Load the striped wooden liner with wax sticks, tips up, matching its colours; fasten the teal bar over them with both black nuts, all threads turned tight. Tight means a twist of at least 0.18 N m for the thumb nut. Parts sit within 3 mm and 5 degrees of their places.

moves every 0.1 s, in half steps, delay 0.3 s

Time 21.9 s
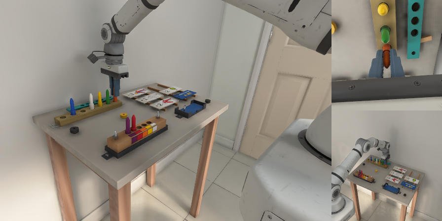C524 R455568438500600501421500562011e516465383

R545480411
R548492406
R550500404
R548502404
R548502402
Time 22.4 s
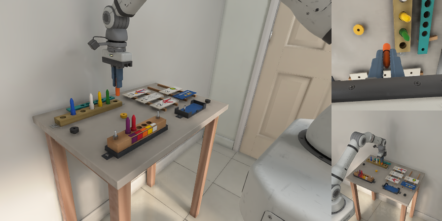C524 R462557424500600501421499562011e523445372

R550502404
R550504404
R551506408
R550512414
R546514425
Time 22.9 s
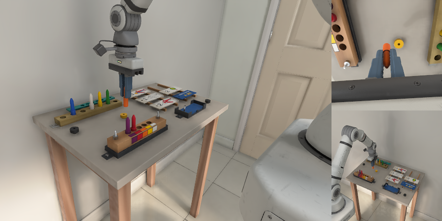C524 R474558399500600501421499562011e529432360

R535514445
R522510466
R511506484
hold
hold
